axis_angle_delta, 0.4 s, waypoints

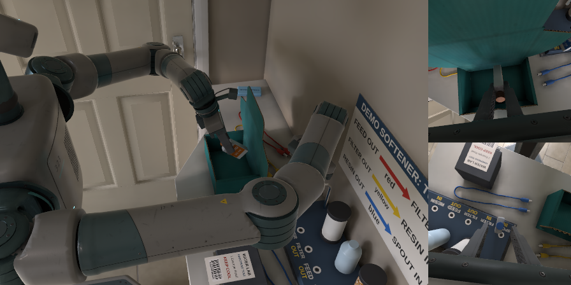R 667 1 142, -23 -6 -97, -24 97 0, 53. L 540 234 132, 37 0 -93, 1 -100 0, 20. Base. Camera 344 -628 978, 12 72 -68, 98 -17 0

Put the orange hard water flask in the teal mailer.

right position: -1.1 -0.3 -4.5; rotation: 0.65 -0.02 0.76 0.7
left position: 1.1 0.0 -6.7; rotation: 0.07 -0.99 -0.09 0.3; gripper: 1.7
base: 0.0 0.0 0.0
